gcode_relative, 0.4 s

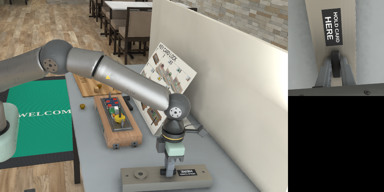R 614 -376 51, 0 0 -100, -14 -99 0, 15. Base. Camera 284 -1063 656, 29 86 -43, 95 -29 6

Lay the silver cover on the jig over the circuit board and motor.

G91 G1 X-7.4 Y35.6 Z80.6 A0.1 B0.1 C8.6 S0.0
